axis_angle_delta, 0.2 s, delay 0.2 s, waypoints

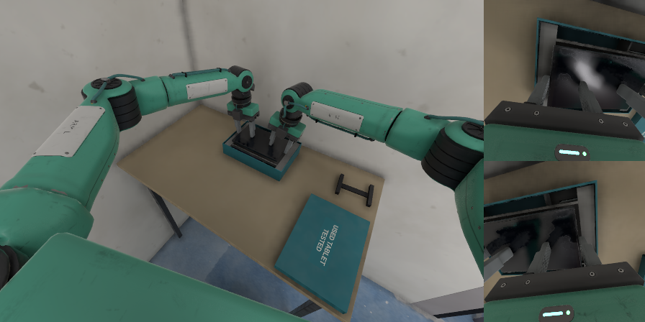R 691 54 879, 4 12 -99, -29 -95 -13, 52. L 731 195 879, -5 -13 -99, -28 -95 14, 53. Base. Head 17 48. Camera 133 25 1401, 64 20 -75, 29 -96 0

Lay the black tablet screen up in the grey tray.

right position: -0.1 0.2 -1.1; rotation: 0.80 -0.34 -0.50 1.5; gripper: 4.9
left position: -0.2 -1.1 -1.0; rotation: -0.68 0.18 -0.71 1.7; gripper: 5.0
base: -0.1 0.0 0.0
